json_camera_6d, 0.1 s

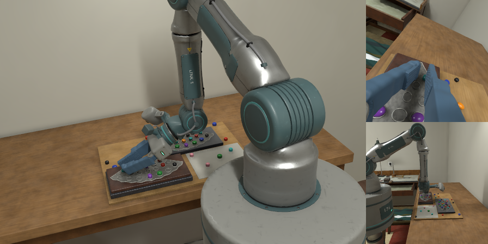R -175 126 1268, -82 56 12, -26 -54 80, 15. Base. Camera 755, -8 -88 -47
{"arm": {"position": [-0.175, 0.126, 1.268], "rotation": [-0.515, -0.628, -0.583, -0.255, -0.537, 0.804], "gripper": 0.015}, "base": [0.000, 0.000, 0.000]}

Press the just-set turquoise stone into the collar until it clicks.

{"arm": {"position": [-0.182, 0.113, 1.267], "rotation": [-0.524, -0.620, -0.583, -0.273, -0.526, 0.805], "gripper": 0.018}, "base": [0.000, 0.000, 0.000]}
